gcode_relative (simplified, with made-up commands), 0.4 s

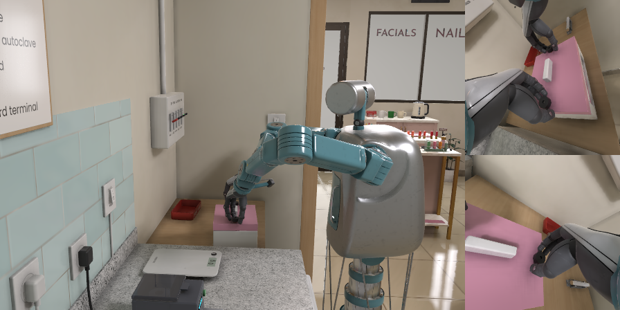R 510 -87 982, 0 0 -100, 93 -37 0, 34, tips 15 23 125, 21 71 125, 4 71 126. L 490 93 980, 0 1 -100, -62 79 1, 34, tips 15 -22 124, 21 -71 125, 4 -71 125. Base. Camera 369 1535 1508, 9 -98 -20, -100 -10 1

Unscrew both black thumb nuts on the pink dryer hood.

T1 G91 G1 X1.5 Y-0.6 Z-0.3 A-0.1 B0.1 C-26.8 S33.7
T2 G91 G1 X-0.3 Y0.8 Z-0.2 A-0.1 B0.1 C-26.4 S34.5
